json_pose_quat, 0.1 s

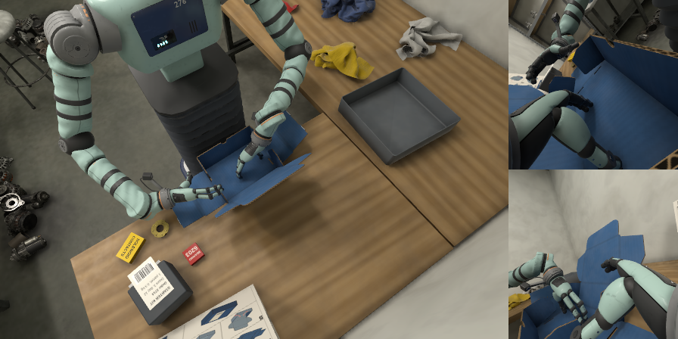R 375 -127 935, -31 91 -27, 86 39 34, 81, tips 12 -31 89, 18 110 90, 4 111 91. L 376 23 852, 10 -1 -100, -16 99 -2, 81, tips 13 10 102, 18 -90 104, 3 -90 105. Base. Camera 791 -159 1710, -41 19 -89, 53 84 -6
{"right": {"position": [0.375, -0.127, 0.935], "rotation": [0.422, -0.341, -0.720, -0.432], "gripper": 0.081, "thumb": [0.012, -0.031, 0.089], "index": [0.018, 0.110, 0.090], "middle": [0.004, 0.111, 0.091]}, "left": {"position": [0.376, 0.023, 0.852], "rotation": [0.048, -0.082, 0.995, -0.007], "gripper": 0.081, "thumb": [0.013, 0.010, 0.102], "index": [0.018, -0.090, 0.104], "middle": [0.003, -0.090, 0.105]}, "base": [0.000, 0.000, 0.000]}

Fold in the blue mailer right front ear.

{"right": {"position": [0.376, -0.123, 0.930], "rotation": [0.426, -0.343, -0.713, -0.438], "gripper": 0.080}, "left": {"position": [0.376, 0.025, 0.843], "rotation": [0.045, -0.081, 0.996, -0.003], "gripper": 0.072, "thumb": [0.015, 0.005, 0.103], "middle": [0.004, -0.080, 0.107]}}
